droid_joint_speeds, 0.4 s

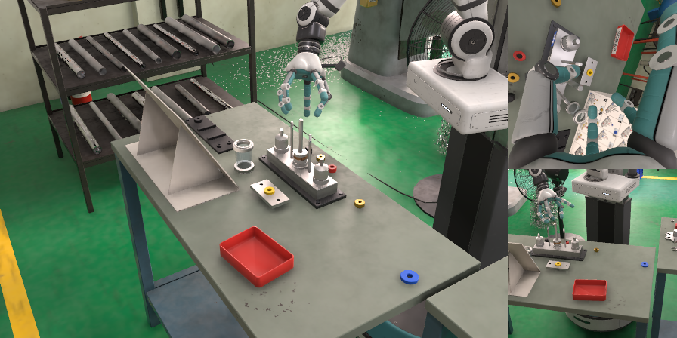R joints 15 14 126 57 47 -49, 531 31 220, 28 56 -78, 96 -21 20, 70, tips 0 -43 147, 112 -36 129, 25 35 146, -25 35 147, -113 -36 129. Torso joints 752. Base. Camera 906 1274 857, -16 -83 -54, -98 21 -3

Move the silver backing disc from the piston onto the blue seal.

[0.00, 0.11, 0.01, 0.10, -0.07, -0.15, 0.63, 0.000, 0.015, 0.000, 0.000, 0.000, 0.000, -0.010, -0.014, 0.000, 0.011, -0.015, 0.000, 0.000, 0.000, 0.000, 0.000, 0.000, 0.000, 0.000]
